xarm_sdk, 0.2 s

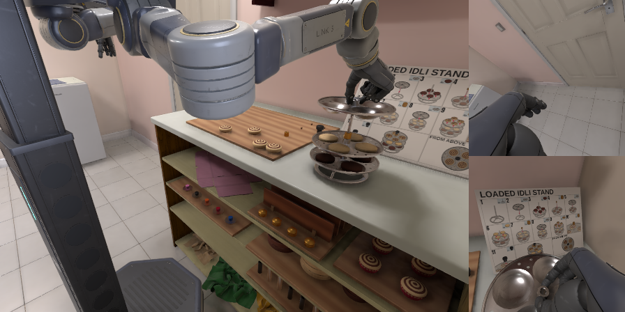R 429 -550 1090, 37 34 -86, 67 -74 0, 6, tips 15 32 124, 16 61 125, 7 45 63, -10 43 56, -22 42 51. L 335 503 1167, 0 0 -100, -79 -61 0, 96, tips 15 12 123, 21 -106 124, 4 -106 125, -13 -107 122, -28 -104 102. Base. Camera -237 -687 1230, 70 56 -44, 62 -78 -1
right.set_servo_cartesian([428.8, -549.9, 1089.7, -180.0, -30.2, 42.3])
right.set_gripper_position(54)
right.move_thumb(15.3, 31.7, 124.0)
right.move_index(15.6, 61.0, 125.4)
right.move_middle(6.7, 44.6, 62.9)
right.move_ring(-10.1, 43.4, 55.6)
right.move_little(-22.1, 42.0, 51.1)
left.set_servo_cartesian([335.4, 503.5, 1167.1, -179.9, 0.0, -52.1])
left.set_gripper_position(850)
left.move_thumb(15.1, 12.0, 123.1)
left.move_index(21.1, -105.7, 124.2)
left.move_middle(4.0, -106.2, 125.3)
left.move_ring(-12.5, -106.9, 121.5)
left.move_little(-28.1, -104.4, 102.2)
base.move(0.0, 0.0, 0.0)

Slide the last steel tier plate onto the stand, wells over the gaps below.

right.set_servo_cartesian([428.2, -549.5, 1084.7, -180.0, -30.2, 42.3])
right.set_gripper_position(0)
right.move_thumb(16.5, 45.2, 119.9)
right.move_index(17.6, 47.9, 121.1)
right.move_middle(6.6, 44.8, 63.5)
right.move_ring(-10.4, 42.8, 55.7)
right.move_little(-21.7, 42.1, 51.2)
left.set_servo_cartesian([335.4, 503.6, 1167.1, -179.9, 0.0, -52.1])
base.move(0.0, 0.1, 0.0)
